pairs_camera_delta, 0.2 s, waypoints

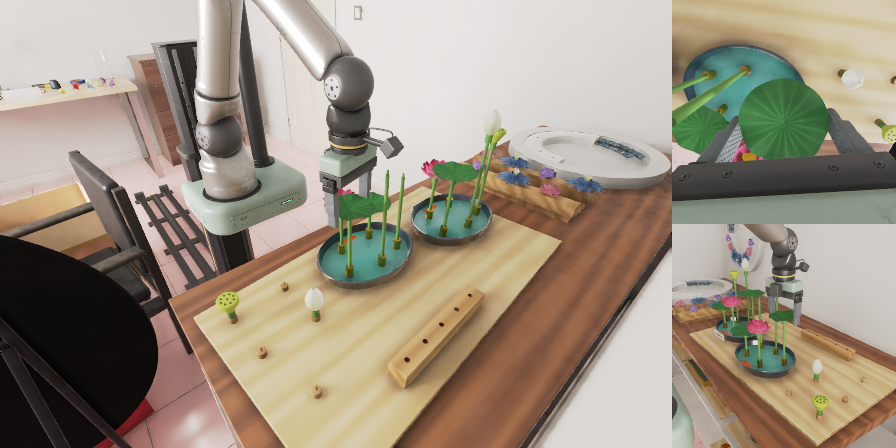R 26 -29 630, 3 82 57, -61 46 -64, 89. Camera 532, -3 -82 -56

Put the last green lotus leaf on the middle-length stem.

position x=+0 y=+0 z=+0 grip=+21
